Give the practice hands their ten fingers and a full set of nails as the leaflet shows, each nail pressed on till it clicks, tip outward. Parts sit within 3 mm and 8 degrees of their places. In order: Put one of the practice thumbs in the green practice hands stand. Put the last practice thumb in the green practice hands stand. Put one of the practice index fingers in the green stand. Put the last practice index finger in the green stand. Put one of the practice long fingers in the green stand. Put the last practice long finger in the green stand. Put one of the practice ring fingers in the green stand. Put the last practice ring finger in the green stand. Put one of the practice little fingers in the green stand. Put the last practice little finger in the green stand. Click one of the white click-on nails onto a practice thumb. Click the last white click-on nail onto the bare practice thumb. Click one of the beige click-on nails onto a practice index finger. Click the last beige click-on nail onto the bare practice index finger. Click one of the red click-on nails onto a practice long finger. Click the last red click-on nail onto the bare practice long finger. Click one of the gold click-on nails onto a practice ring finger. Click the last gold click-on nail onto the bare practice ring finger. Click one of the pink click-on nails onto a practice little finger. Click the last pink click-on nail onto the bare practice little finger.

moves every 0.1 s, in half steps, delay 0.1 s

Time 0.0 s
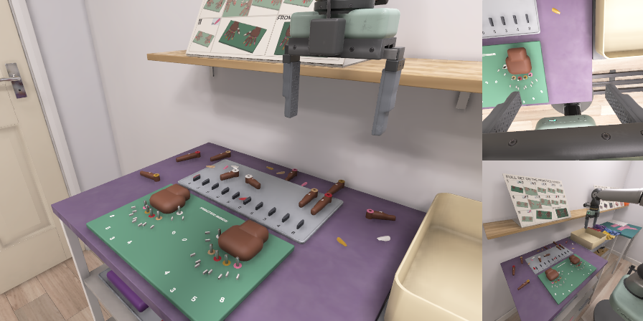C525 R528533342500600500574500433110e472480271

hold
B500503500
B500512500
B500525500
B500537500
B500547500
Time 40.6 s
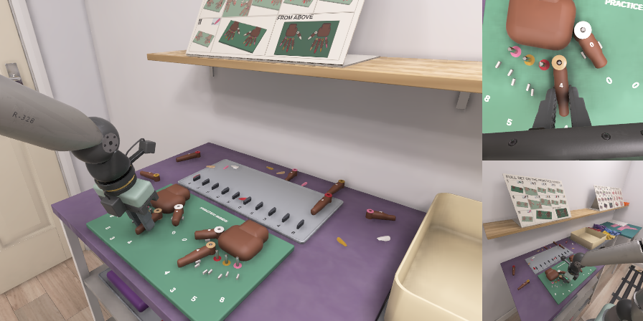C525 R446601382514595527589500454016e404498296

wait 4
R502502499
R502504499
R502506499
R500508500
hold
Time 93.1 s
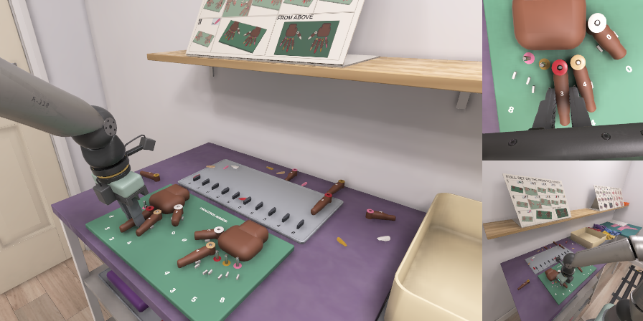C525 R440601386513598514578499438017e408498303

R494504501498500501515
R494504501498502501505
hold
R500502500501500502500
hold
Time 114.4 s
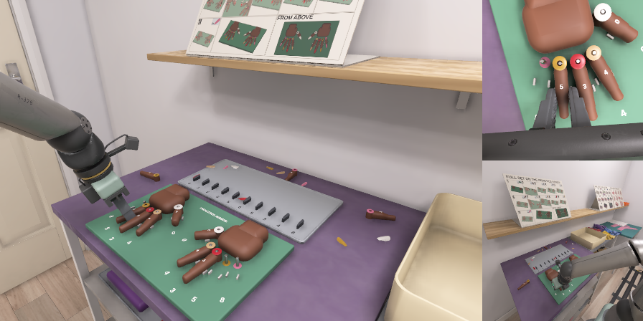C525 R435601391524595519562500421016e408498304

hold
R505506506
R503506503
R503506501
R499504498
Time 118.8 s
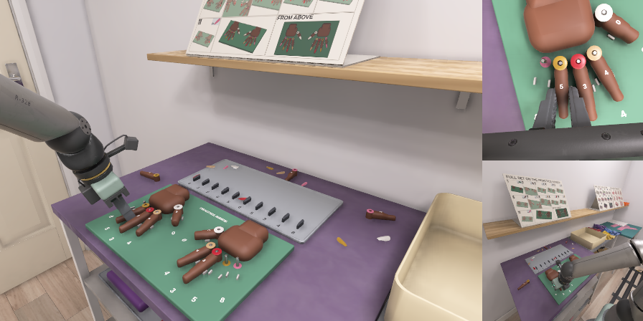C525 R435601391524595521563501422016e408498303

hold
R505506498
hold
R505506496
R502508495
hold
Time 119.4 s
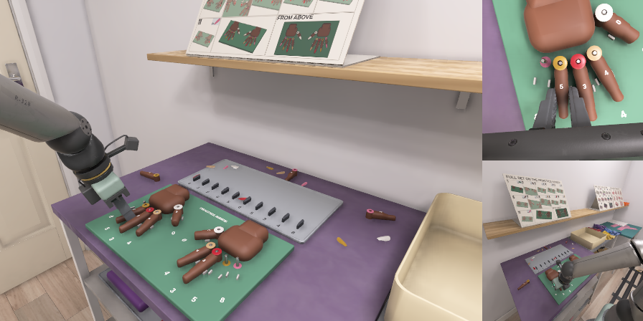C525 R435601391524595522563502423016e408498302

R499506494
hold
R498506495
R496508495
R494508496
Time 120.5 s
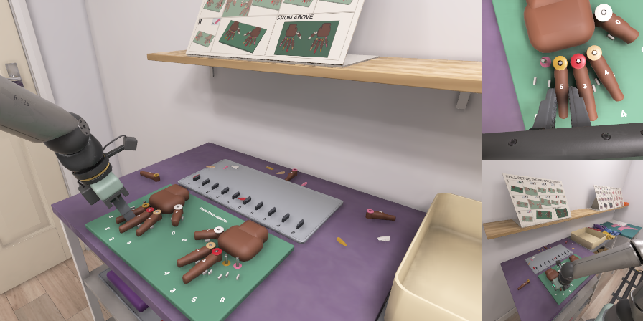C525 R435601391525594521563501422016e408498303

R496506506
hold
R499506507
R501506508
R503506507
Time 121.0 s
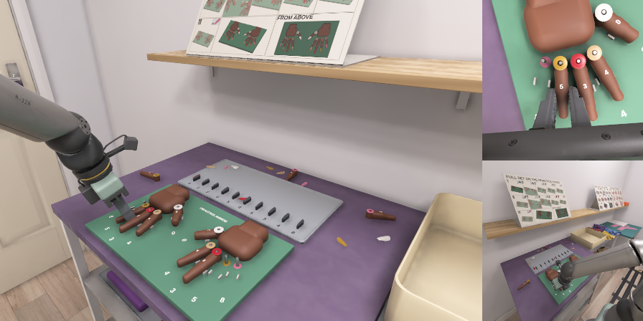C525 R435601391525595520563500422016e408498303

hold
R502506504
R503506501502500499500
R501506497502502499500
R498506496
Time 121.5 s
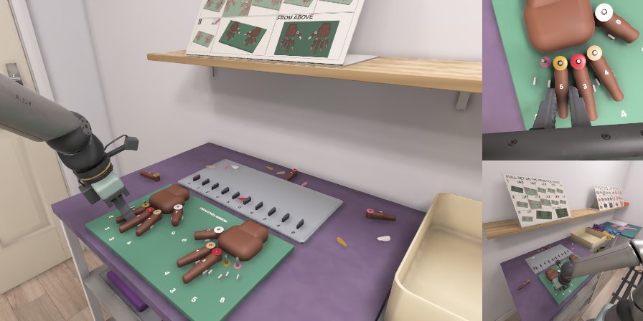C525 R435601391525595521562501422016e408498303

R498506495
R498506495498496501500
R498508496497492503500
R499508498496492502500
R498506496498494501500
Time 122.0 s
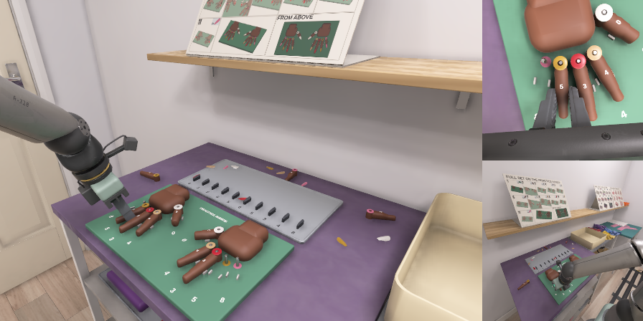C525 R435601391524595522564501423016e408498302

R498506495
hold
R497508493
R496508491
R495506489
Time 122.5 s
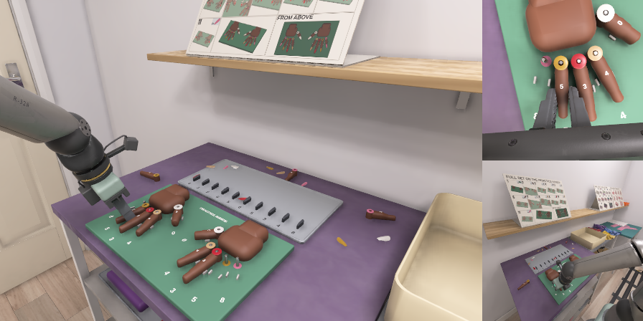C525 R435601391524594523565502424015e407498302

R494506492
R497508497
R498506501
R502504504498498501500
R502500505
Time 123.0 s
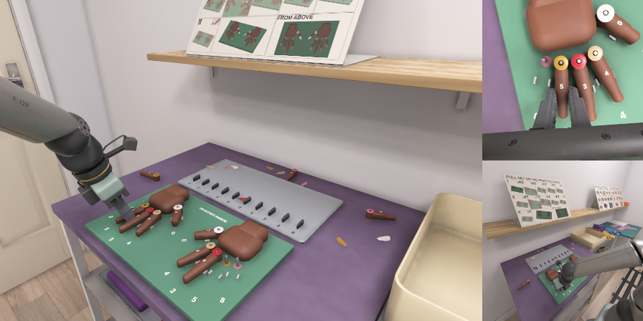C525 R435601391524595522565501424016e408498302

hold
R502504504502500499500
R502504504502502499500
R501506502
hold
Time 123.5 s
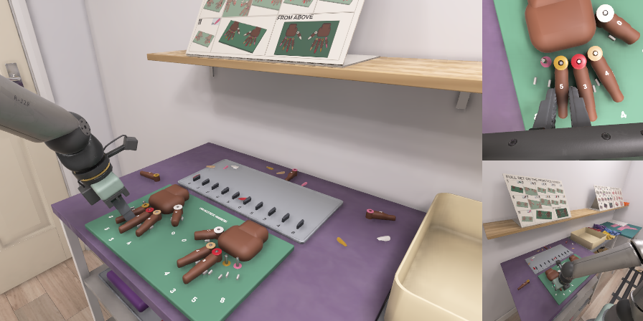C525 R435601391524595522564501423016e408498302

R498506501
hold
R496506502
R495506502
R492506501
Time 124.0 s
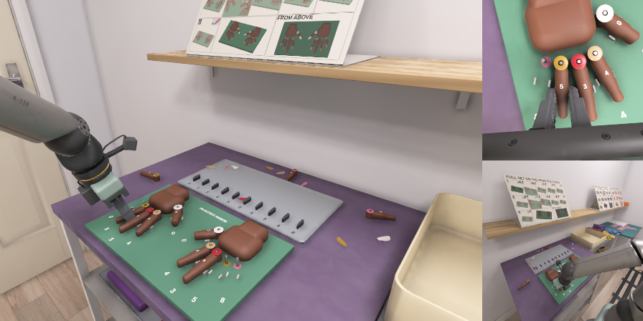C525 R435601391525594522564501423016e408498302

R490506502
R489506505
hold
hold
R495506504501496502500
R499506503500496500500
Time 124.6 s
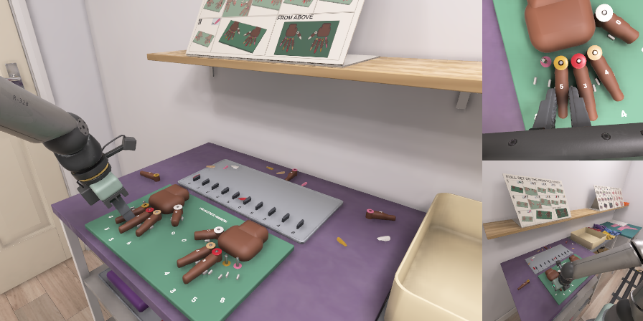C525 R434601391526594521563500423016e408498302

hold
R499506503499498498500
R499504503
R498500505
R499498507
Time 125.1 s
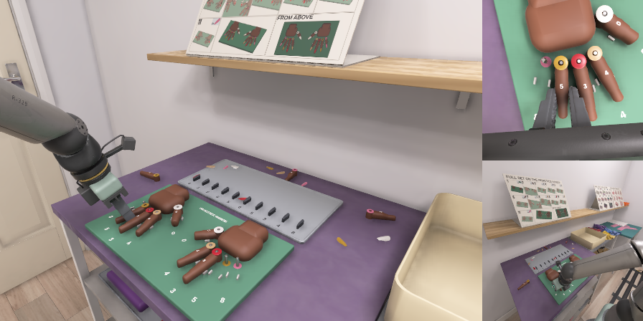C525 R435601391527594521564499423016e408498303

hold
R500502509
R500504509
R500508509
hold
R500506504
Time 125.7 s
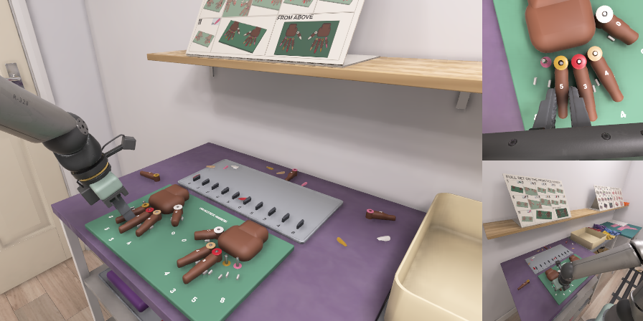C525 R435601391527594521564499423016e408498303

R499506503
R499504498
R498506496500500500500
R500506496
R500506496498498501500
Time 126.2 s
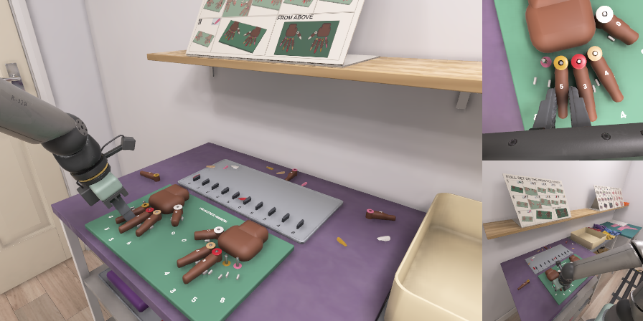C525 R435601391527594522564500424016e407498302

R500506496498496501500
R501506497498494501500
R501506497498494501500
R502508499
R504508500
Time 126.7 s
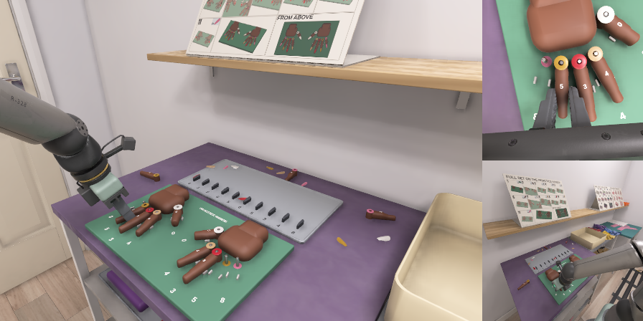C525 R435601391526594522566500424016e407498302

R506506499
hold
R509506500
R513506499
R512508497
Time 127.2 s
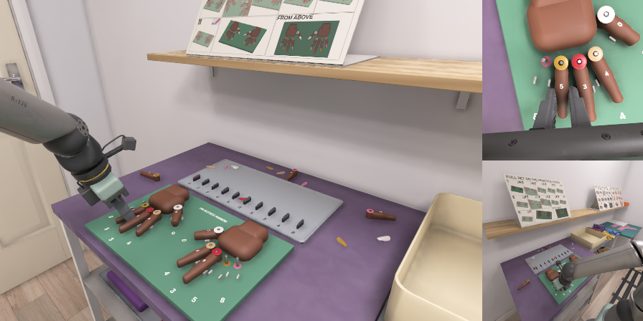C525 R435601391525594522566500425016e407498302

R509506496499500498500
R505506496498504496500
R500508496498506496500
R497506497
R495508498498500501500
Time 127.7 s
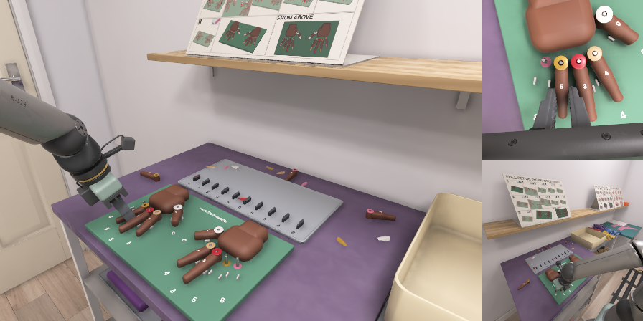C525 R435601391527594522564499423016e407498302

R494508501498494501500
R494506501498490501500
R496506502499490503500
hold
R496506502498496501500
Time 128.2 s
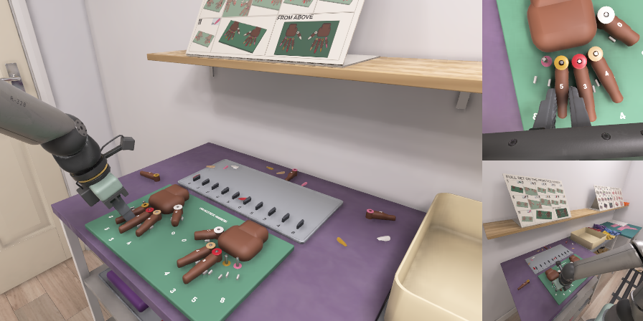C525 R435601391526594523566500425016e407498302

R494506501
R492506501
hold
R491506500
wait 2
R493504499499498503500
R496502500499502503500
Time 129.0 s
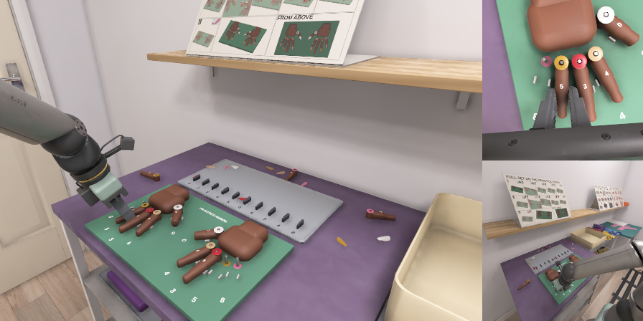C525 R435601391527594522565499424016e407498302

R500500500499504503500
R503502501
R504504500500500500500
R504506500500496500500
R503506501500494500500
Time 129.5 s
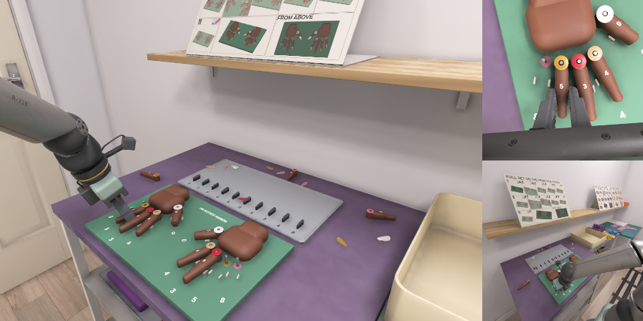C525 R435601391526594521565499424016e407498302

R503506501500494500500
R500506500
R503506501499498498500
hold
hold
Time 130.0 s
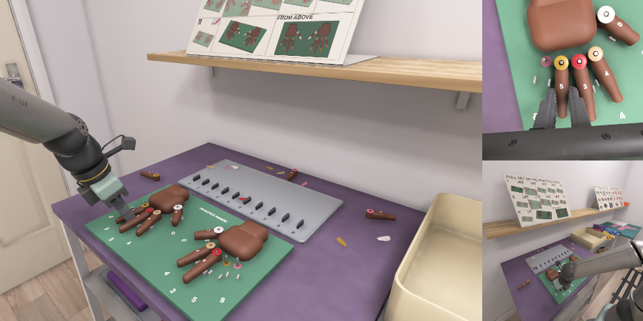C525 R435601391526594521566499425016e407498302

hold
R501506502
R503506503
hold
R503506501
R503506503
R505506502
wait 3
R504506500
R506506499
R504506500
hold
hold
R504506498
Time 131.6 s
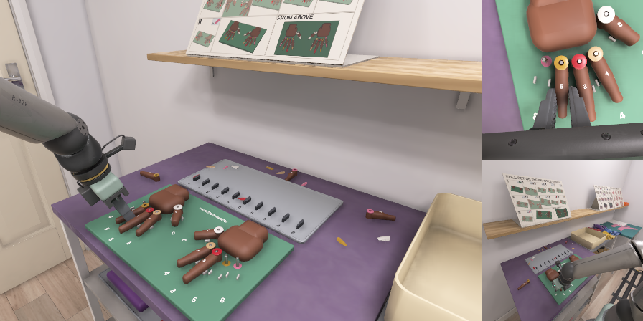C525 R435601391526594521566499425016e407498302

R503506501502494499500
R501506502500490500500
hold
R503506503
R502506505
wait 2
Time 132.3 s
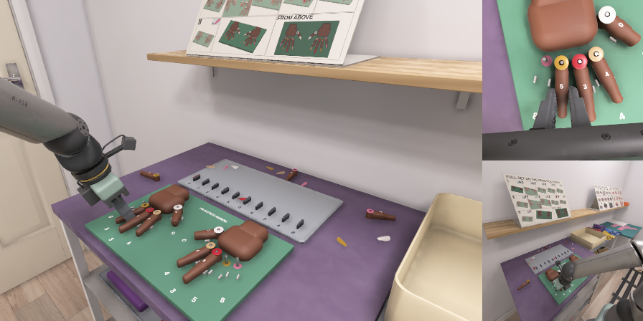C525 R435601391525594522567499425016e408498302

R505506506
hold
hold
R504504505501496497500
R503502501501506497500
R501498497502514499500
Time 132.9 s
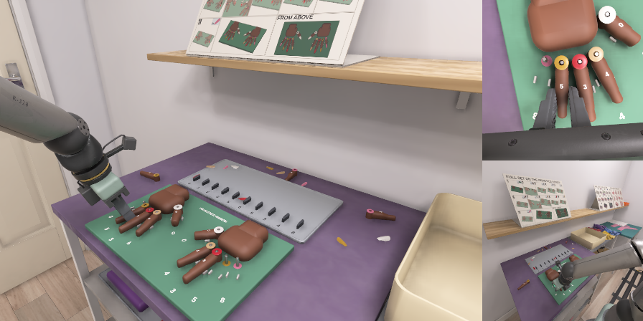C525 R435601391526594521565499424016e407498302

R500500496502514499500
R499502494
R499506494497498499500
R499506494498496501500
R500506496498498501500
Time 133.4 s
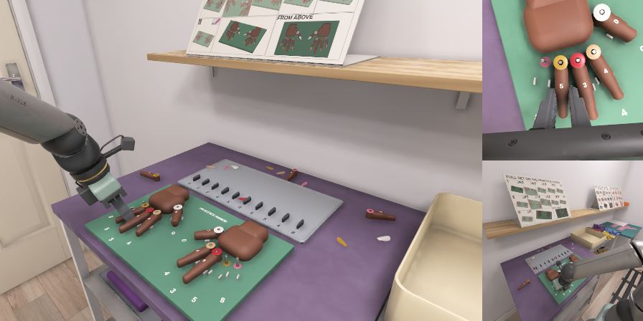C525 R434601391527594522563500422016e407498302

hold
hold
R500506496498504501500
R500508496
hold
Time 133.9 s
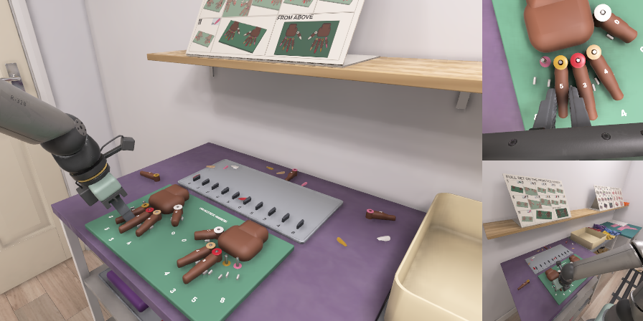C525 R434601391527594522563500422016e407498302

R499508498498498501500
R499506498498494501500
R499506498498492501500
R500506500
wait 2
R500508500
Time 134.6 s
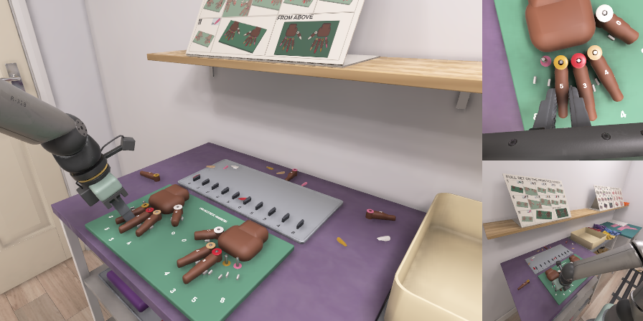C525 R434601391526594522565500424016e407498302

R499506498
hold
R497506499
hold
R496508502
R496506502
hold
R499506503
R500506504
hold
R502506504
R503506503500496500500
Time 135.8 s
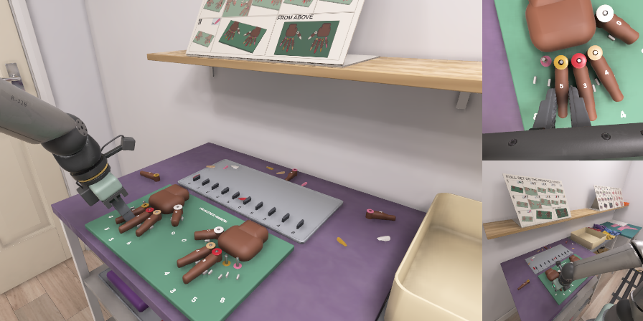C525 R434601391526594522565499424016e407498302

R503506501
hold
R504506500
R504506498
R503506497
R500506496
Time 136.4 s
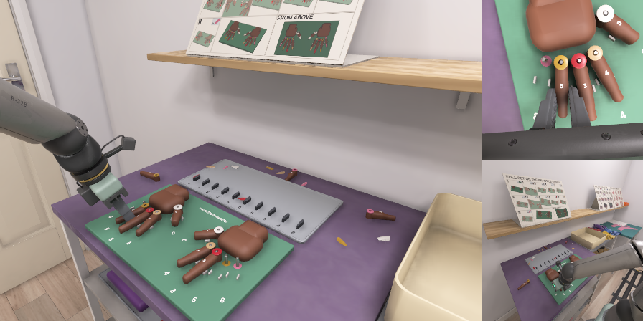C525 R434601391526594522565500424016e407498302

hold
hold
R498506495
R496506495
R494508496
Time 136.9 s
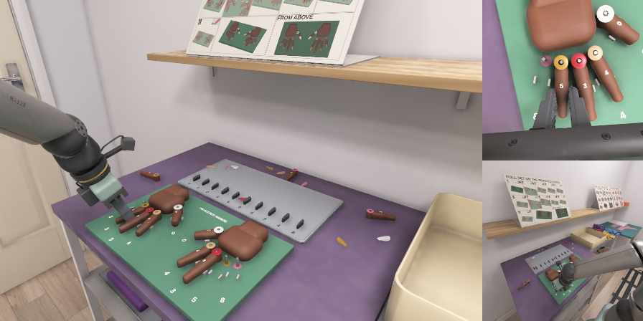C525 R434601391527594523565500424016e407498302

hold
R493506499
R491506500
hold
R492508501
R495506502499500503500
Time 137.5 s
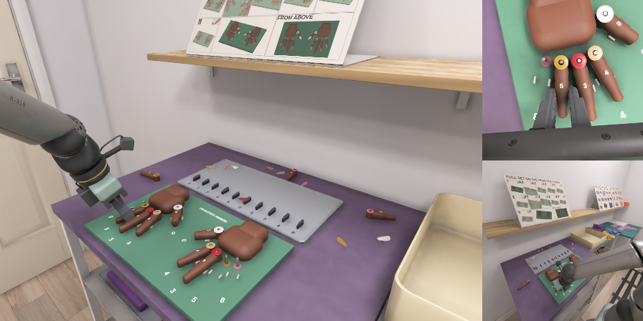C525 R434601391527594522565499424016e407498302

R497506503499502503500
R501506502499504503500
R503506501
R504506500
hold
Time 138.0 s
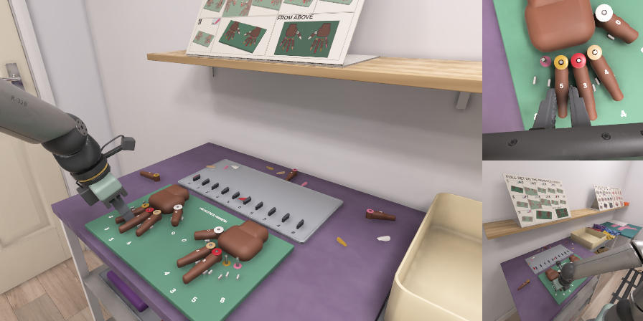C525 R434601391526594521564500423016e407498302

R504506498500498500500
R504506498499496498500
R504506500
R507506501
hold
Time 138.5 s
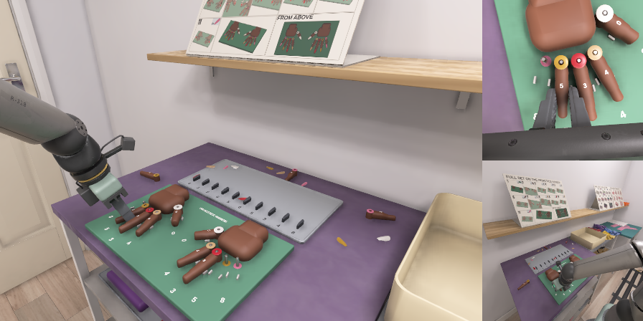C525 R434601391526594522565499424016e407498302

R511506500
hold
R506506499498500501500
R502508499499500503500
R501508497499502503500
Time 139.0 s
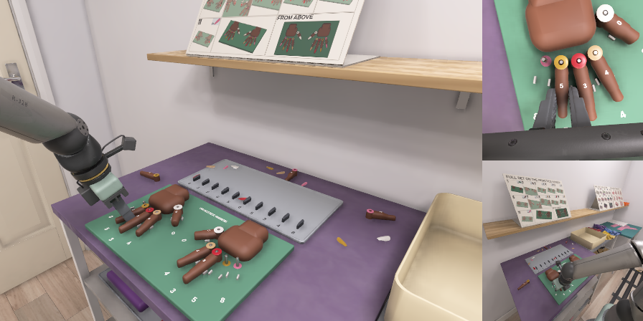C525 R434601391525594521565500424016e407498302

R501506497499502503500
R505504496
R506502495
R508500494
R509502491
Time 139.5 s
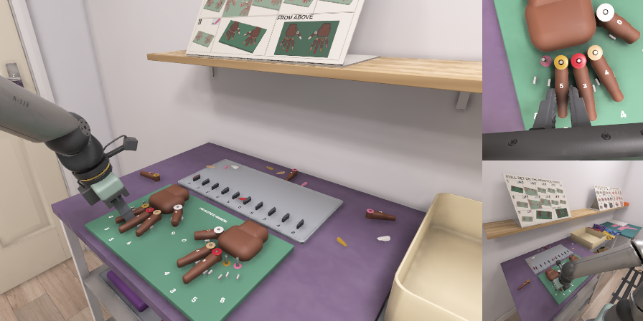C525 R434601391524595522564501423016e407498302

R511506491
R511508491
R509508491
R506508495497498499500
R503508497497496499500
R500508500
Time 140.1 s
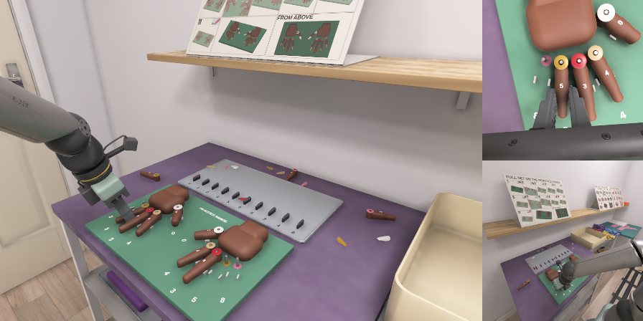C525 R434601391524595522565501424016e407498302

R496508502
R496506502498500501500
R495506502498502501500
R496506502499506503500
hold
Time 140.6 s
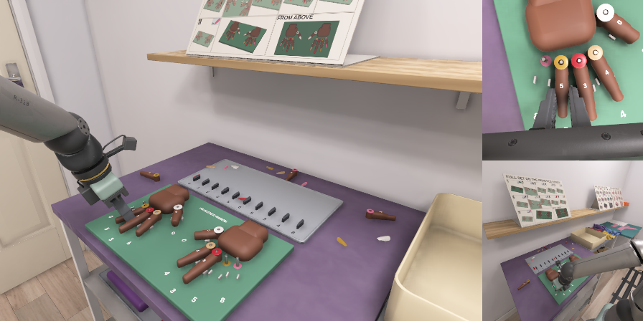C525 R434601391525595520563500423016e408498303

R498506501501502502500
hold
R495506498
hold
hold
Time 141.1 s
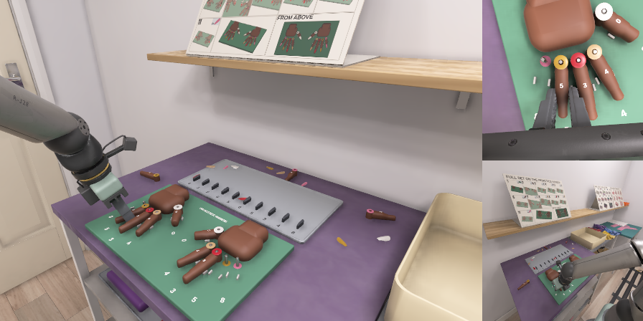C525 R434601391525594521563501422016e407498302

R493506494
R490506493
R489506494
R492508497
R496508500498498501500
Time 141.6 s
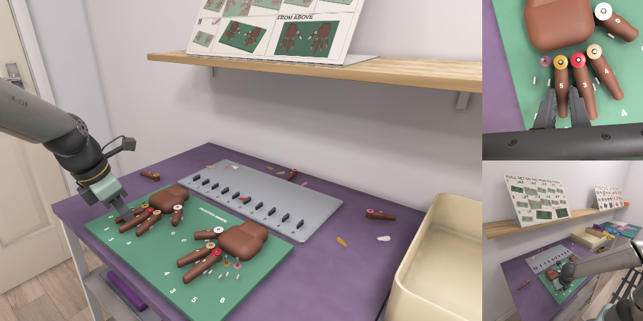C525 R434601391526594521563501422016e407498302

R498508501
R498508501498498501500
hold
R498506501
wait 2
R498504501
R494502501
R491500500
R488500499
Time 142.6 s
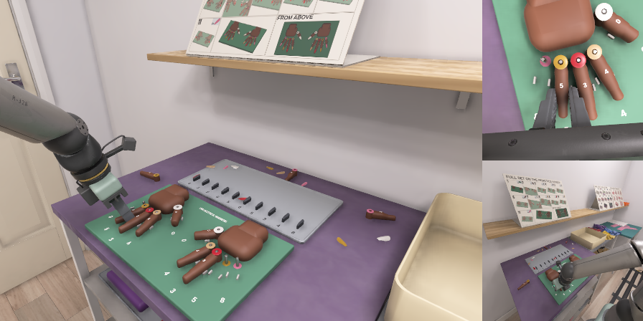C525 R434601391526594521563500423016e407498302

R487502499
R487504501
R489506500
R494506501
R498506501499500503500
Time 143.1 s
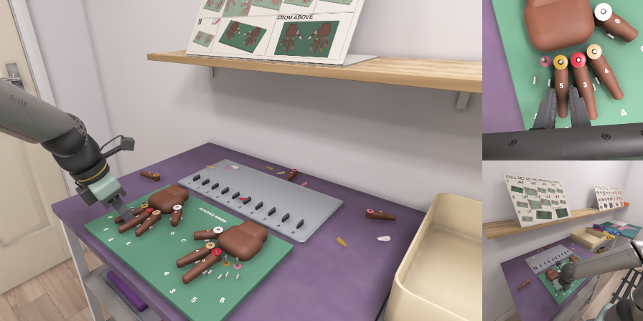C525 R434601391526594521563499422016e407498302

R503506501
R504506500501502502500
R506506499500502500500
hold
R504506500500498500500
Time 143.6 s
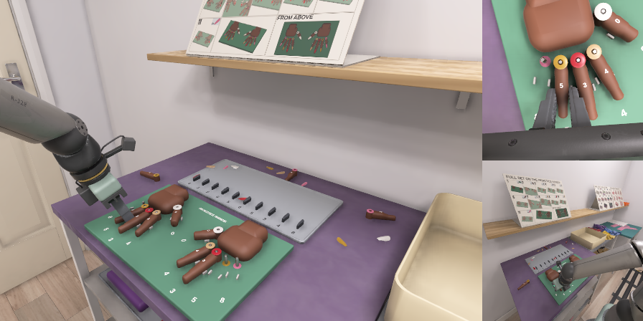C525 R434601391526594521563500422016e407498302

R504506498500496500500
R502506499499496498500
R503506503
hold
R504506505
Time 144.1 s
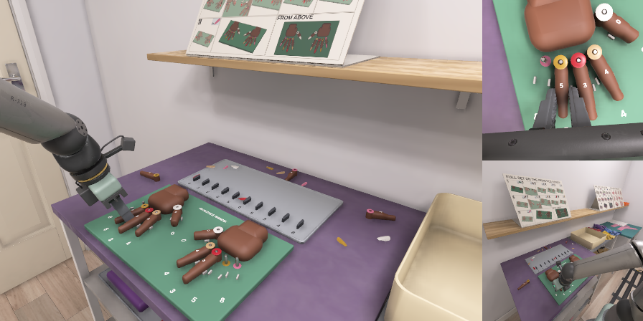C525 R434601391526594521564500423016e407498302

R505506506
R504506509
R505506511500498500500
R504502509
R502500505502502499500
R501498502
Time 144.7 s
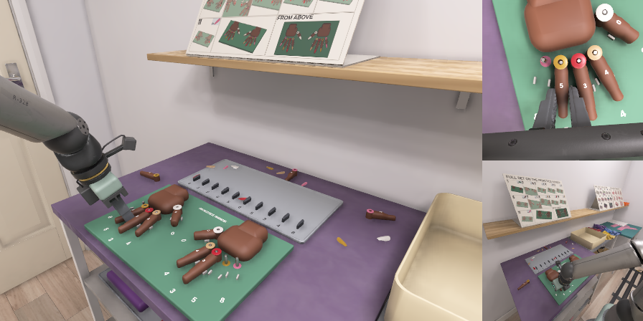C525 R434601391526595520563499422016e407498303

R499500498502502499500
R498502496
R499506498
R499508498
R499508498498498501500
